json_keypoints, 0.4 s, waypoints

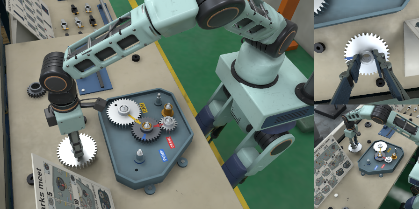R 608 40 86, -1 0 -100, -7 100 0, 33. Base. Camera 605 551 828, -27 -60 -75, -94 34 7
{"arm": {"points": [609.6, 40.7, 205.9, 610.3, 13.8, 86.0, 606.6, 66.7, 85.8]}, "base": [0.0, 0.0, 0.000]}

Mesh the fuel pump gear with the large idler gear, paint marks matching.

{"arm": {"points": [609.8, 39.9, 230.0, 610.4, 19.5, 110.1, 607.5, 59.7, 110.0]}}
